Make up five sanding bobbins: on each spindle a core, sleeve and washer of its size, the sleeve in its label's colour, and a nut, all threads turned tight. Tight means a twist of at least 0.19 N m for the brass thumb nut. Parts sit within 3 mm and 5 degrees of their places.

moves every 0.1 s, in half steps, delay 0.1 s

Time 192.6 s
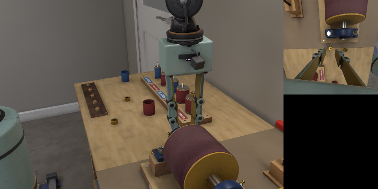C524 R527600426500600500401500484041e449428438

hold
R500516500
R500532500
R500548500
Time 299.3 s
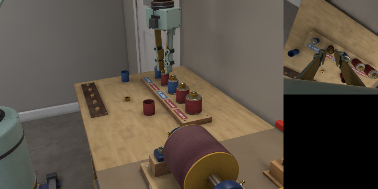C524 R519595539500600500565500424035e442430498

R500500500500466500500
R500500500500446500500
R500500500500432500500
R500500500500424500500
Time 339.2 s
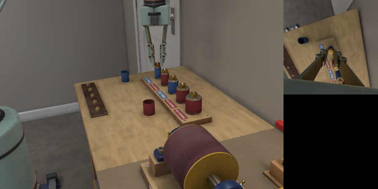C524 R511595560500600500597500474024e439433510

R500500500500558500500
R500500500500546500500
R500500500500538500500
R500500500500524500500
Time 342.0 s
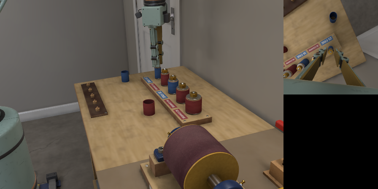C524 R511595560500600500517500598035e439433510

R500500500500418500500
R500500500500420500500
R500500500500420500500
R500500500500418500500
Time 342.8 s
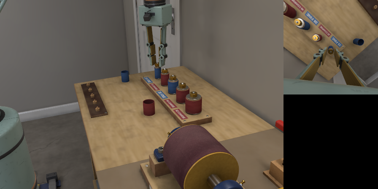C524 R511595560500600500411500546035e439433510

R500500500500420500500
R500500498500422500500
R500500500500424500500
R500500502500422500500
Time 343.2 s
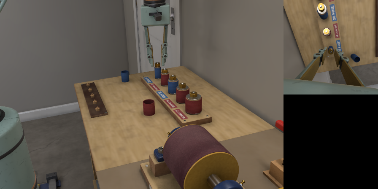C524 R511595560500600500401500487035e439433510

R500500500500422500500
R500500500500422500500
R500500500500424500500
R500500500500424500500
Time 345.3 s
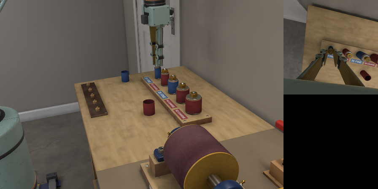C524 R512595560500600500539500408024e439433510

hold
R500500500500516500490
R500500500500534500500
R500500500500554500500
R500500500500570500500
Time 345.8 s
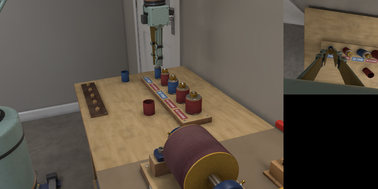C524 R512595560500600500521500402024e439433510

R500500500500576500500
R500500500500576500500
R500500500500578500500
R500500500500578500500
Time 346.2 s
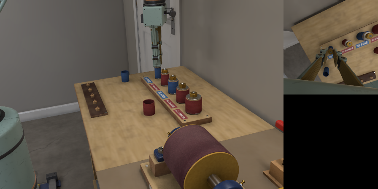C524 R512595560500600500464500407023e439433510

R500500500500578500500
R500500502500578500500
R500500502500578500500
R500500500500576500500
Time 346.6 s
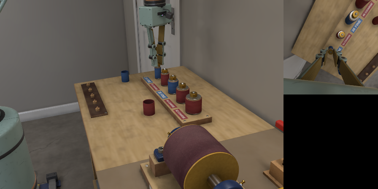C524 R511595560500600500417500444023e439433510

R500500500500576500500
R500500500500578500500
R500500502500578500500
R500500502500580500500
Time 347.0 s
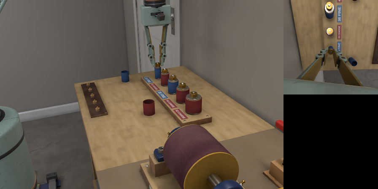C524 R511596560500600499400500500023e439433510

R500500502500582500500
R500500500500582498500
R500500500500580498500
R500500500500580500500
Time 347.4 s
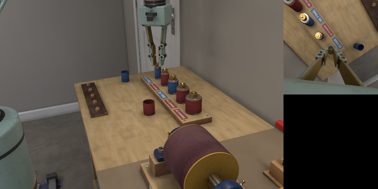C524 R511596560500600500419500559024e439433510

R502500502500582500500
R502500500500582500500
R500500500502582498500
R500500500500582498500
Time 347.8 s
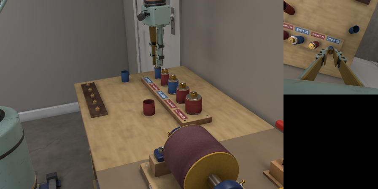C524 R511596560500600499469500595023e439433510

R502500500500580500500
R502500500500580502500
R502500500502582500500
R500500500500582498500
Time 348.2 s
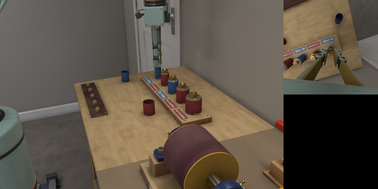C524 R511596560499600500530501595024e439433510

R500500500500582498500
R500500500500582500500
R500500500500582500500
R500500500500580500500
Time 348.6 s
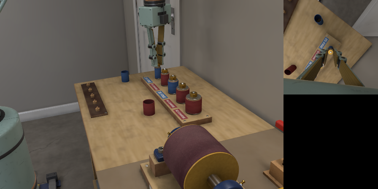C524 R511596560500600500581500559024e439433510

R500500500500578500500
R500500500502578500500
R500500500502576500500
R500500500500576500500
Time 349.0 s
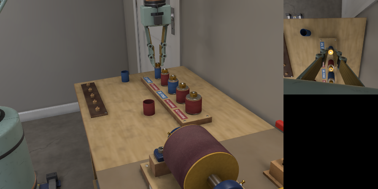C524 R511596560500600500600500502024e439433510

R500500500498576500500
R500500500500568500500
R500500500502556500500
R500500500500546500500
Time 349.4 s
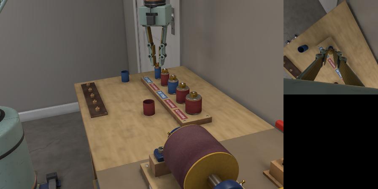C524 R511596560500600500587500450024e439433510

R500500500500538500500
R500500500500522500500
hold
hold
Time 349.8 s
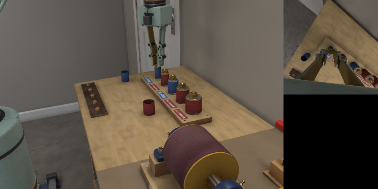C524 R511596560500600500573500432024e439433510

R500500500500500500511
hold
hold
hold
hold
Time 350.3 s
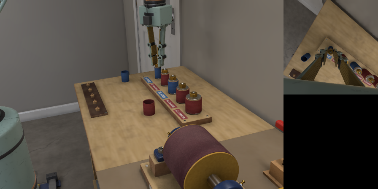C524 R511596560500600500573500432035e439433510

hold
R500500500500498500500
R500500500500482500500
R500500500500464500500
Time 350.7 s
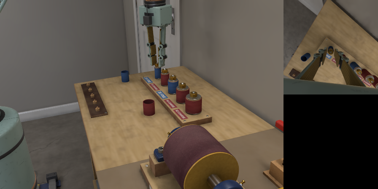C524 R511596560500600500577500436035e439433510

R500500500500444500500
R500500500500430500500
R500500500500424500500
R500500500500422500500
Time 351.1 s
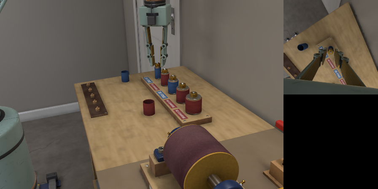C524 R511596560500600500598500481035e439433510

R500500500500422500500
R500500500500422500500
R500500500500422500500
R500500500500424500500
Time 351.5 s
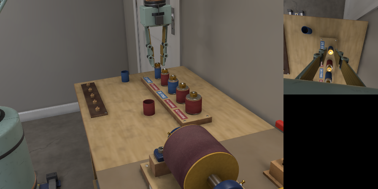C524 R511596560500600500592500540035e439433510

R500500500500422500500
R500500500500420500500
R500498500500420500500
R500498500500418500500
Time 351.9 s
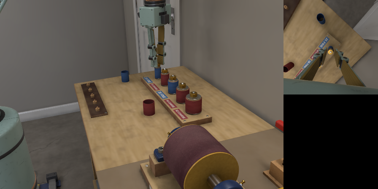C524 R511596560500600500552500585035e439433510

R500500500500418500500
R500502500500418500500
R500500500500420500500
R500500500500420500500
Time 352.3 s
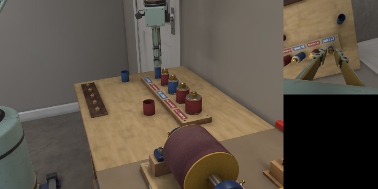C524 R511596560500600500492500600035e439433510

R500500500498418500500
R500500500498418500500
R500500500500418500500
R500500498500418500500
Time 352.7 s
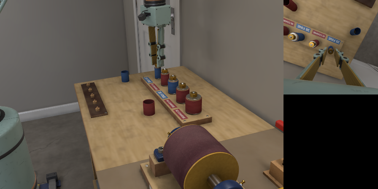C524 R511596560500600500434500575035e439433510

R500500500500420500500
R500500500500420500500
R500500500500420500500
R500500500500420500500
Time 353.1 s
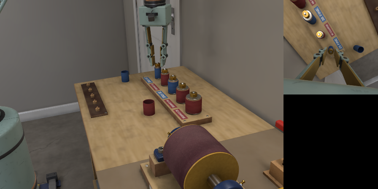C524 R511596560500600500403500523035e439433510

R500500500500422500500
R500500500500424500500
R500500500500424500500
R500500500500422500500
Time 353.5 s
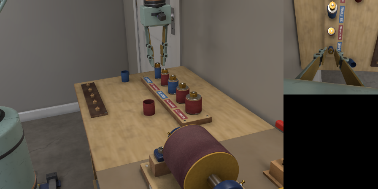C524 R511596560500600500407500464035e439433510

R500500500500422500500
R500500500500422500500
R500500500500424500500
R500500500500428500500
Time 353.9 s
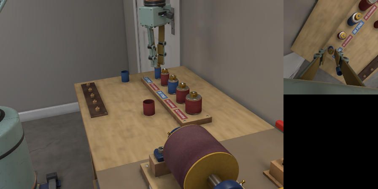C524 R512596560500600500443500418035e439433510

R500500500500436500500
R500500500500448500500
R500500500500462500500
R500500500500480500500
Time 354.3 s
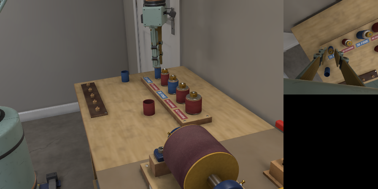C524 R512596560500600500481500402035e439433510

hold
hold
R500500500500502500476
hold
hold
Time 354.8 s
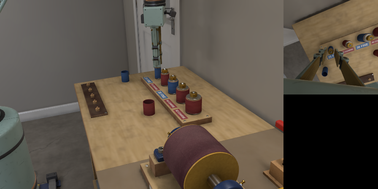C524 R512596560500600500483500401035e439433510

hold
hold
hold
R500500500500504500500
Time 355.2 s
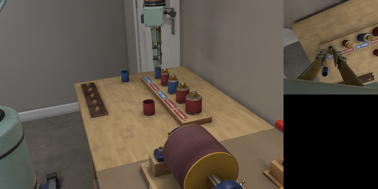C524 R512596560500600500483500401024e439433510

R500500500500520500500
R500500500500540500500
R500500500500560500500
R500500500500572500500
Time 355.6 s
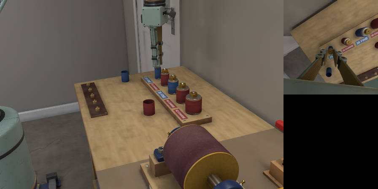C524 R511596560500600500455500410024e439433510

R500500500500576500500
R500500500500578500500
R500500500500578500500
R500500502500578500500
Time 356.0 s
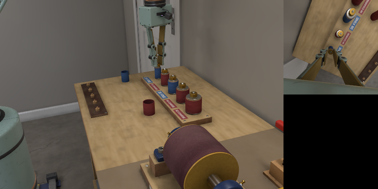C524 R511596560500600500413500451024e439433510

R500500502500578500500
R500500500500578500500
R500500500500576500500
R500500500500576500500
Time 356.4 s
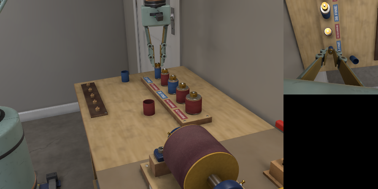C524 R511596560500600500400500509024e439433510

R500500502500578498500
R500500502500580498500
R500500500500582500500
R502500500500582500500
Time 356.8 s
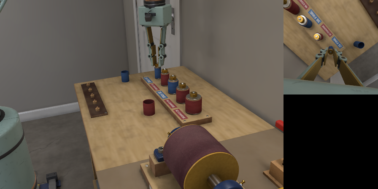C524 R511596560500600499424500565024e439433510

R502500500500582500500
R500500500502582500500
R500500500500580498500
R500500500500580498500
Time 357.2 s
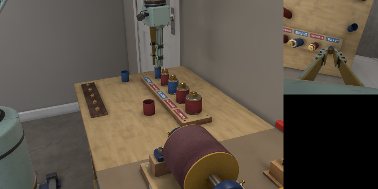C524 R511596560500600500476500597024e439433510

R500500500500582500500
R502500500502582502500
R502500500502582500500
R500498500500582498500
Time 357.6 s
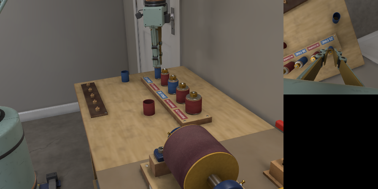C524 R511596560499600500538500592024e439433510

R500498500498582498500
R500500500500580500500
R500500500502570500500
R500500500502558500500
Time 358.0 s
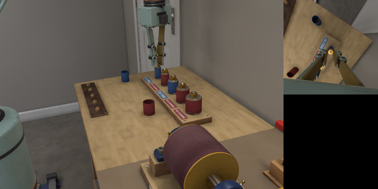C524 R511596560500600500583500555024e439433510

R500498500500548500500
R500498500500544500500
R500500500500544500500
R500500500500546500500
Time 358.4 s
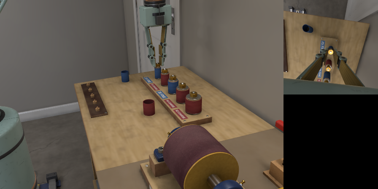C524 R511596560500600500597500523024e439433510

R500500500500546500500
R500500500500544500500
R500500500500544500500
R500500500500546500500
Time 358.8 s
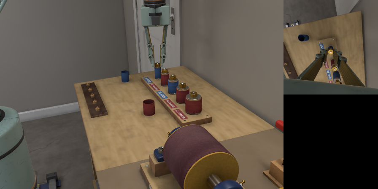C524 R511596560500600500599500489024e439433510

R500500500500544500500
R500500500500544500500
R500500500500544500500
R500500500500542500500
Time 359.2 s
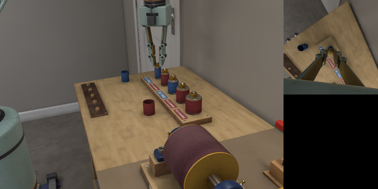C524 R511596560500600500590500457024e439433510

R500500500500538500500
R500500500500538500500
R500500500500528500500
hold
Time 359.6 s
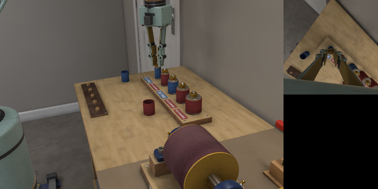C524 R511596560500600500576500435024e439433510

hold
R500500500500502500540
R500500500500502500540
R500500500500500500540
R500500500500500500540
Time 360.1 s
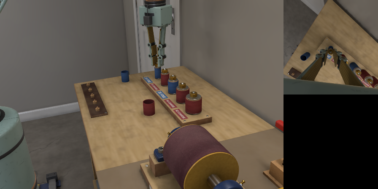C524 R511596560500600500575500434030e439433510

hold
hold
hold
R500488500
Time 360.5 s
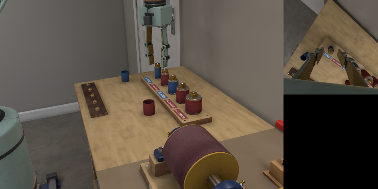C524 R511596560500600500575500434065e439433510

R500468500
R496442499
R490420498
R469414490500500500500
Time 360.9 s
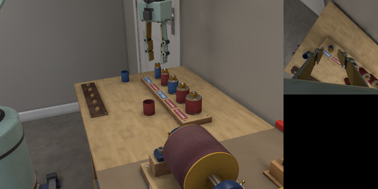C524 R511587560500600500575500434065e433428506

R447422481
R427438477
R418448473
R422456474
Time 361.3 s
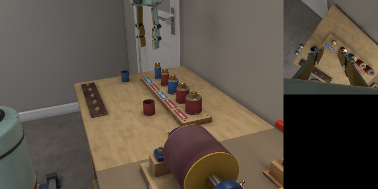C524 R498571556501600501575500434065e417417497

R435464479
R456478487
R475488493
R491496496
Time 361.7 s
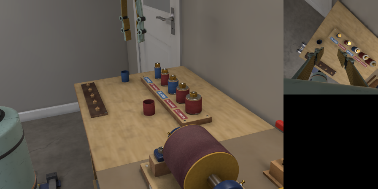C524 R486564552502600501575499434065e408412492

hold
hold
hold
hold
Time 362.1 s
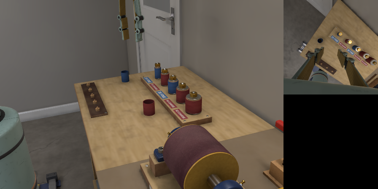C524 R486563552500600500575500434065e408412492

R513512494500494500476
R527522489500486500500
R535528487500476500500
R535528487500468500500
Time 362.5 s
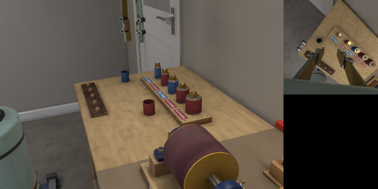C524 R489566550500600500580500440045e413414493

R535528487500464500500
R536528485500464498500
R536528485500464498500
R535528487500466498500
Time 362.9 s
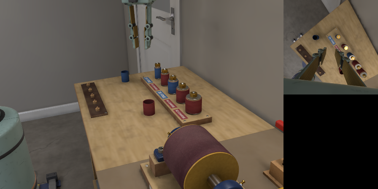C524 R497573547499600500593501464041e421417495

R537528487500466498500
R536528485498464498500
R536528485498464498500
R535528487500466498500
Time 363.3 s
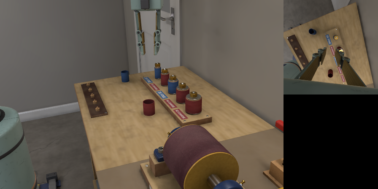C524 R505579544499600500600501491041e428421496

R535526487500466498500
R535528487500466498500
R538530485500472498500
R538528483500480498500
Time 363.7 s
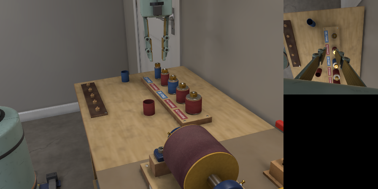C524 R513585541499600500599501517041e436426496

R527522489500490498500
R515512495
R505504497498500498500
R502502498
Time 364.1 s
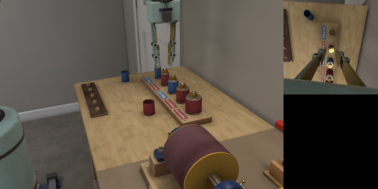C524 R519589539499600500597501524041e440428497

hold
hold
hold
R500512500
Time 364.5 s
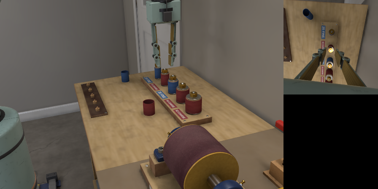C524 R519589539500600500597500524041e440428497

R500524500
R500528500
R498522500
R500514500
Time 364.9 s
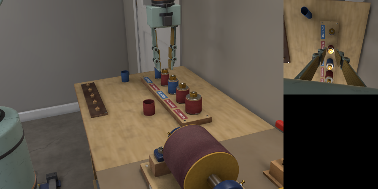C524 R518594539500600500597500524041e442430498

R500508500
R500504500
hold
hold
